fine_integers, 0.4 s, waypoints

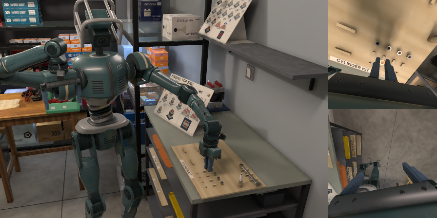R 360 -298 417, 0 0 -100, 0 -100 0, 110. L 605 250 54, 0 -1 -100, 99 -15 0, 15. Base. Camera 1422 -586 842, -75 53 -40, 57 82 1
35997,-29841,41742,-31407,6,45,11000,60486,24974,5416,23791,20409,-81,1452,0,0,0

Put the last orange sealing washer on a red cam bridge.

35955,-29832,41763,-31413,5,19,11000,60457,24982,5435,23778,20403,-63,893,-9538,3495,1
